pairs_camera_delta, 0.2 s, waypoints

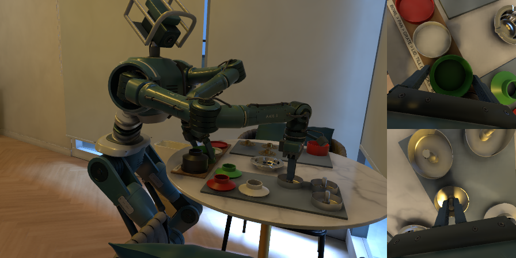R 315 150 998, -4 97 24, -46 19 -87, 13. L 39 86 1191, 34 82 45, 54 22 -81, 100. Base. Camera 1159, 4 -97 -24

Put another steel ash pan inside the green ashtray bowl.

R: position x=-3 y=-16 z=-1 grip=-4 | L: position x=+1 y=-18 z=-4 | base forward=+0 left=+0 turn_left=+0.0
